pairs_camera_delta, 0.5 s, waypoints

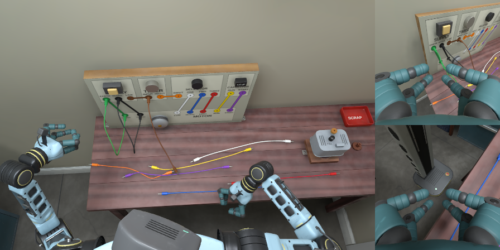R 151 320 1107, -48 72 50, -65 -68 35, 25, tips 19 -21 109, 19 21 110, -19 17 131, -19 -17 131. L -384 19 955, 40 -53 75, 90 40 -20, 25, tips 19 20 109, 19 -21 109, -19 -17 131, -19 16 131. Base. Camera 1996, 0 -46 -89

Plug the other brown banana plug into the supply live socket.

R: position x=-88 y=-22 z=+42 rotation rx=+0.7 ry=-16.4 rz=-32.4 grip=+1 thumb thumb_x=+0 thumb_y=+0 thumb_z=+0 index index_x=+0 index_y=+0 index_z=+0 middle middle_x=+0 middle_y=+0 middle_z=+0 ring ring_x=+0 ring_y=+0 ring_z=+0 | L: position x=+0 y=+0 z=+0 rotation rx=+0.0 ry=+0.0 rz=+0.1 grip=-1 thumb thumb_x=+0 thumb_y=-1 thumb_z=-1 index index_x=+0 index_y=+0 index_z=+0 middle middle_x=+0 middle_y=+0 middle_z=+0 ring ring_x=+0 ring_y=+0 ring_z=+0
